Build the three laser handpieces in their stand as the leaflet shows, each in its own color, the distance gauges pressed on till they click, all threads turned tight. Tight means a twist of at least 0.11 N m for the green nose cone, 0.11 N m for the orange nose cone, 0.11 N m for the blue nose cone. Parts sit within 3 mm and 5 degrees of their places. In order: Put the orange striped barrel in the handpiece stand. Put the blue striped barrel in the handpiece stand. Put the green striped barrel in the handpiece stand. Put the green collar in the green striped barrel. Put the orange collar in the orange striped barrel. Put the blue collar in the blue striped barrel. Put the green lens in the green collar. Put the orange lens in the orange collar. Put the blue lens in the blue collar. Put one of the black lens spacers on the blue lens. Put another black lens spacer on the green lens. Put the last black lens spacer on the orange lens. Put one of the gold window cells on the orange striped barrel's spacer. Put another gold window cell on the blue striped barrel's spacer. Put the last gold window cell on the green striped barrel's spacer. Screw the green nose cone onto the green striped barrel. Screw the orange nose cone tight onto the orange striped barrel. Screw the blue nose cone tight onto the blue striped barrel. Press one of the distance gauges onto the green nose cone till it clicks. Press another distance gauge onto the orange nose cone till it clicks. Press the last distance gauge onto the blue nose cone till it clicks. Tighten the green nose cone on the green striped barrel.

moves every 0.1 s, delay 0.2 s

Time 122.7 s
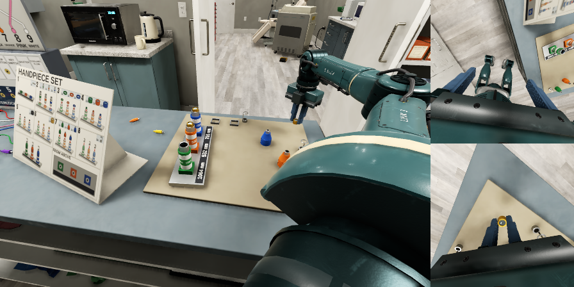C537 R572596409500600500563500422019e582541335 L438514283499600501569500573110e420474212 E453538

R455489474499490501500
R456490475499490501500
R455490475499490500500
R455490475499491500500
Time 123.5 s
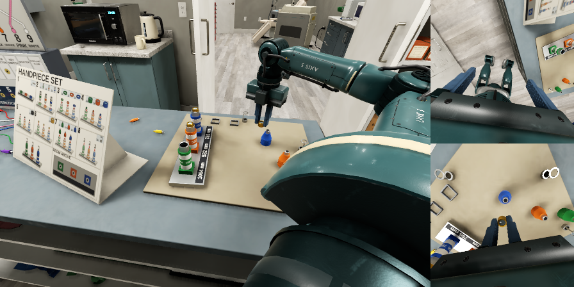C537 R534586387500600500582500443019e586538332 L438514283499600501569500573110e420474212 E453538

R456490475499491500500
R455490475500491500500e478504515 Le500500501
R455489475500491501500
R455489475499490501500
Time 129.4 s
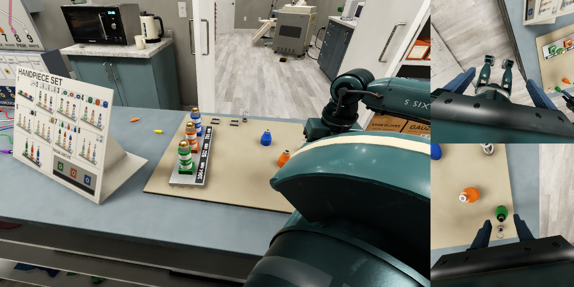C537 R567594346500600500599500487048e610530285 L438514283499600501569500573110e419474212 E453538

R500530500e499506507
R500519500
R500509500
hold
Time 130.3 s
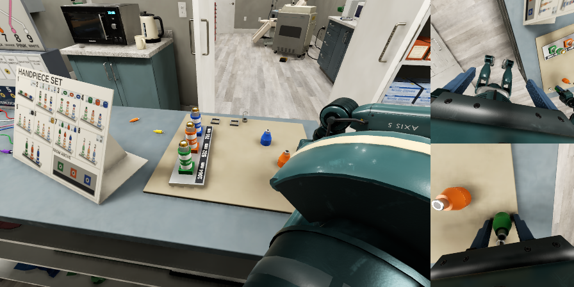C537 R566608346500600500599500487045e609532288 L438514283499600501569500573110e419474212 E453538

R500499500
R497495500500499500500
R491491500500496500500
R479487502500491500500
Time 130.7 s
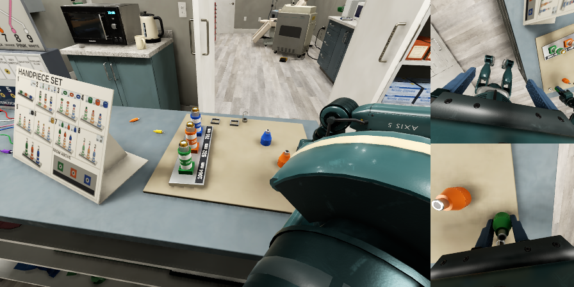C537 R566608346500600500599500487035e609532288 L438514283499600501569500573110e419474212 E453538

R469484503500487500500
R463484504500484500500
R462485504500483500500e491506530
R460484503500482500500e489510533
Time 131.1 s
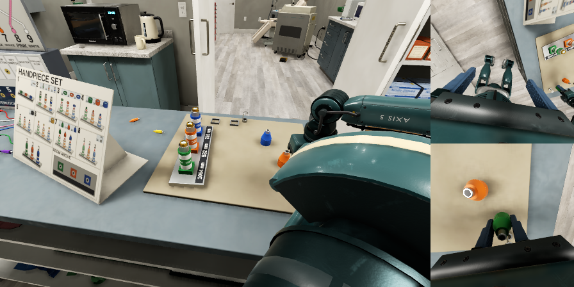C537 R558603346500600500600500500035e608532293 L438514283499600501569500573110e419474212 E453538

R460484503500483500500
R461485504500483500500
R461486504499483501500
R461485504499483501500
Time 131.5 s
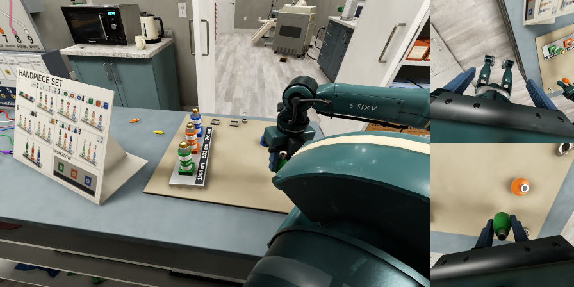C537 R541597348500600500597499526035e603536308 L438515283499600501569500573110e419474212 E453538

R461485503500483500500
R460485503500483500500
R461485504500483500500
R461484504500483500500
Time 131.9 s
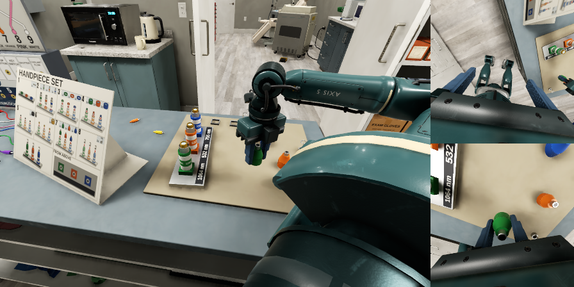C537 R524590350500600500586500550035e594538323 L438515283499600501569500573110e419474212 E453538

R461485503500483500500
R461485503500483501500
R460485503500483501500
R461485503500483500500
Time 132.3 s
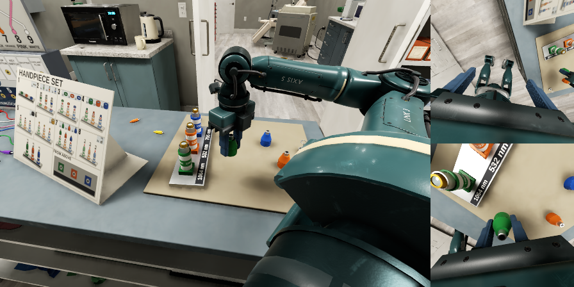C537 R507583351501600499571500571035e579540337 L438515283499600501569500573110e419474212 E453538

R461485504501483500500
R462486504501484500500
R465488503500485500500
R473492502500490501500
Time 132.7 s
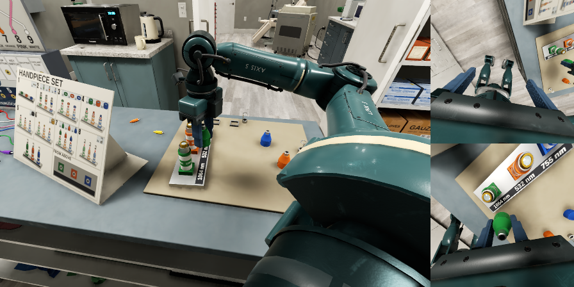C537 R489577353500600500550500587035e561540347 L438515283499600501569500573110e419474212 E453538

R483497502500495501500
R492499501
hold
hold
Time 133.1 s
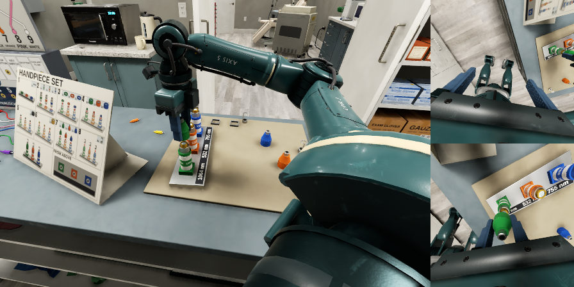C537 R477573354500600500535500594035e549540351 L438515283499600501569500573110e419474212 E453538

R502505502
R503510504
R503516503
R502520502
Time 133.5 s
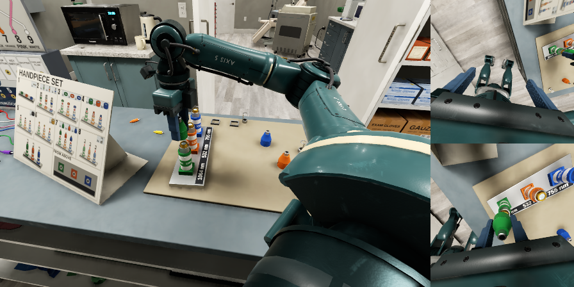C537 R477574355500600500535500594035e549540351 L438515283499600501569500573110e419474212 E453538

R501519501
R500514500
R500510500
R500508500501500500500
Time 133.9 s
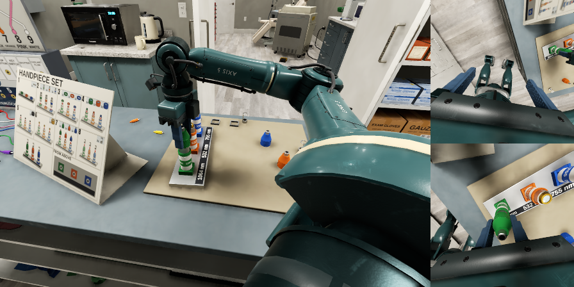C537 R478581356500600499535501594035e551542350 L438515283499600501569500573110e419474212 E453538

R500505500
hold
hold
R500501500500523500500
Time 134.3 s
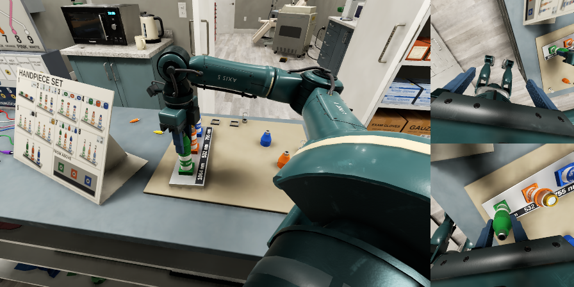C537 R478585356500600500535500594035e551543350 L438515283499600501569500573110e419474212 E453538

R500501500499546500500
R500501500499554500500e501499500
R500501500500556500500
R500501500500555500500
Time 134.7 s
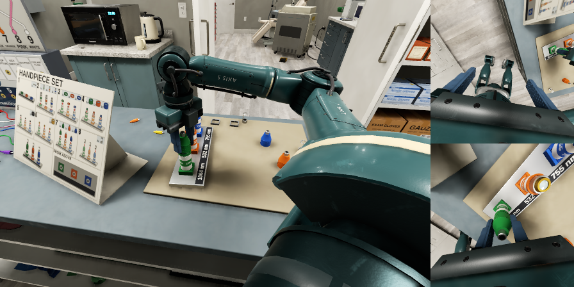C537 R478585356500600500571500570035e551543350 L438515283499600501569500573110e419474212 E453538

R500501500499555500500
R499501500499555500500
R499501500500555500500e500496501
R499501500500554500500
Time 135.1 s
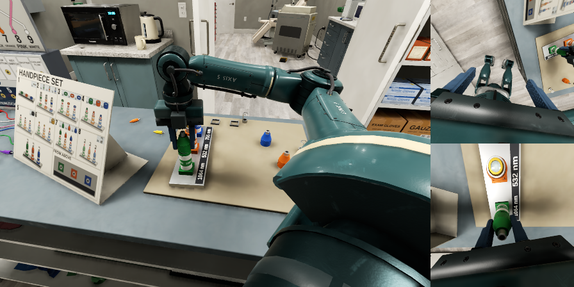C537 R478584356500600500600500494035e551543350 L438514283499600501569500573110e419474212 E453538

R499501500500556501500
R499501500500555501500
R499501500500555501500
R499501500500555501500
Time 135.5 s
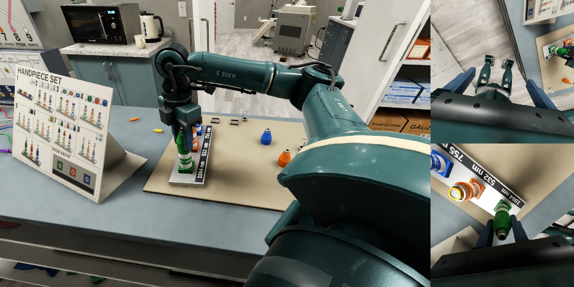C537 R477583356501600500571500430035e551541350 L438513283499600501569500573110e420474212 E453538

R499501501500555501500
R499501501500554501500
R499501501500556501500
R499501501500555501500e501496500
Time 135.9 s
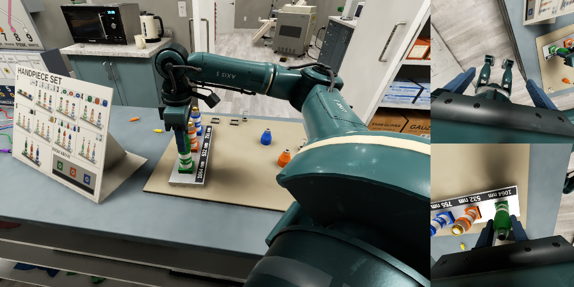C537 R477583356501600500485500401035e551541350 L438513283499600501569500573110e420474212 E453538

R499501501500555501500
R500501501500555501500
R500501501500554501500
R500501501500554500500
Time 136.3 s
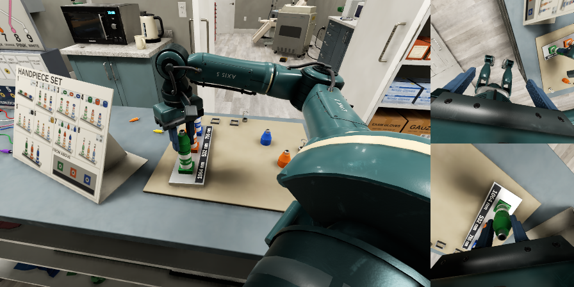C537 R477584356500600500417500444035e551541350 L438513283499600501569500573110e420474212 E453538

R500501500500556500500
R500501500500555500500
R500501501500555500500
R500501501500555500500
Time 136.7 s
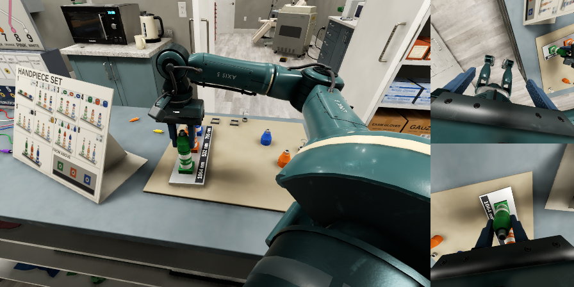C537 R478584356500600500403500524035e551542350 L438513283499600501569500573110e420474212 E453538

R500501500500552500500e501497500
R500501500500532500500
hold
hold
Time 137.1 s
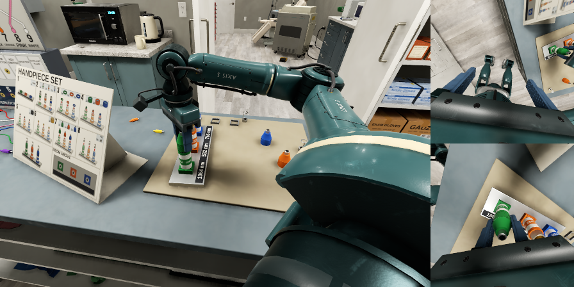C537 R478584356500600500446500584035e551542350 L438514283499600501569500573110e420474212 E453538

R500501501500500500500
R500501501500500500510
R500501501500500500509
hold
R500500500
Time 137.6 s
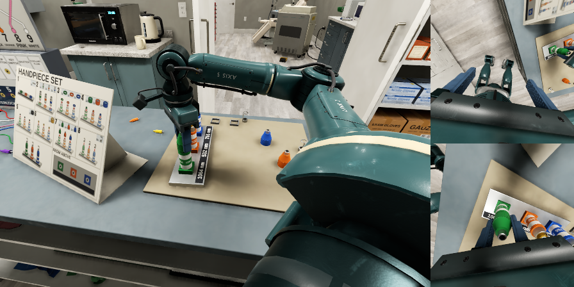C537 R478584356500600500450500586035e551541350 L438514283499600501569500573110e419474212 E453538

R500500500500496500500
R500500500500477500500
R500500500501456500500
R499500500501446501500
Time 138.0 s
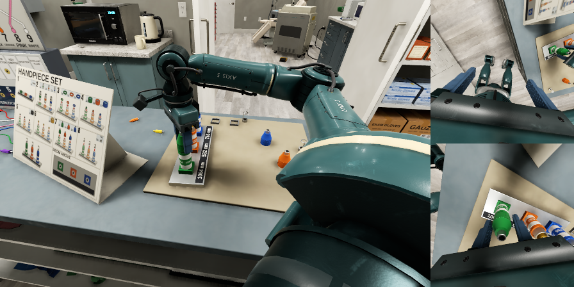C537 R478584356500600500448501585044e551542350 L438514283499600501569500573110e419474212 E453538

R500500500500446500500
R500500500500445500500
R500500499500444500500
R500500499500445500500e501497500
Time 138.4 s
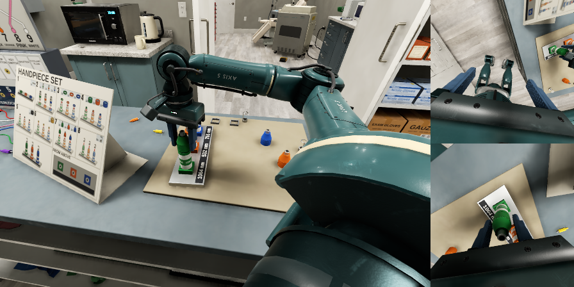C537 R478584356500600500404500529044e551542350 L438514283499600501569500573110e419474212 E453538

R500500500500446500500
R500500501501445500500
R500500500501445500500
R500500500500445500500
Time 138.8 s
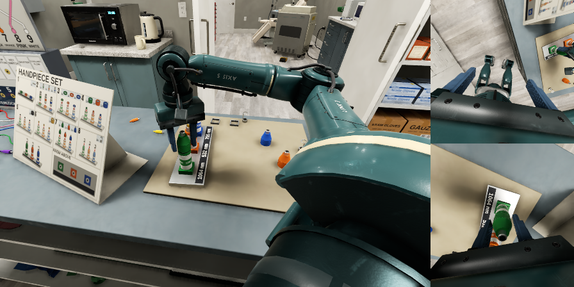C537 R478584356500600500414500448044e551542350 L438514283499600501569500573110e419474212 E453538

R500500500500446500500
R500500500500446500500
R500500500500445500500
R500500500500445500500e501498500
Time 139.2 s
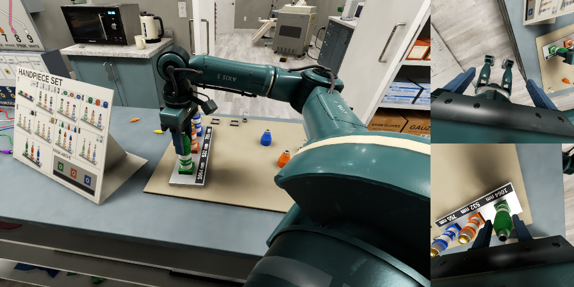C537 R478585356500600500480500402044e551543350 L438514283499600501569500573110e419474212 E453538

R500500500500446500500
R500500500500445500500
R500500500500444500500
R499500500500445500500
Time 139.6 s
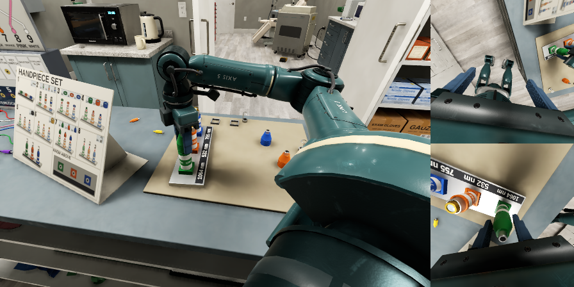C537 R478585356500600500550500413044e551542350 L438514283499600501569500573110e419474212 E453538

R500500500500445500500
R500500500500445500500e502498500
R500500500501445500500
R500500500501446500500
